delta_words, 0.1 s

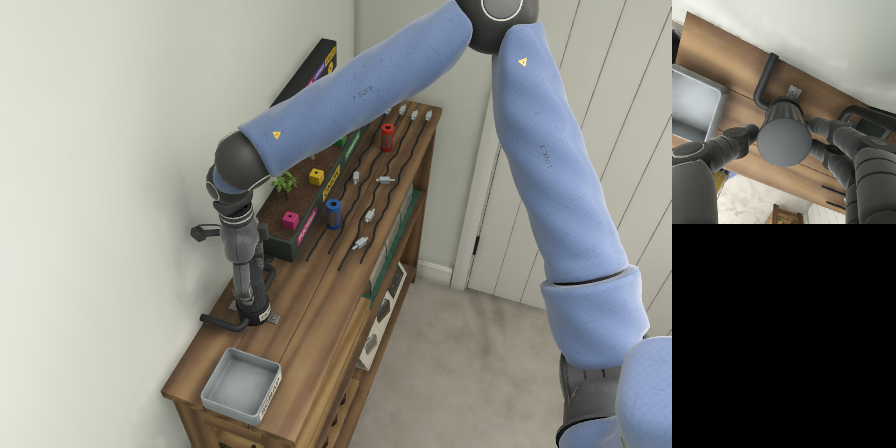R -177 968 754, 1 100 0, -2 0 100, 60, tips 0 -42 176, 15 41 178, -15 40 178. Base. Camera 1081, -1 73 68, 100 1 0

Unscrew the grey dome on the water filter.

R left 1 near 1 cw 9 open 1t500500500i500500500m500500500 B500500500
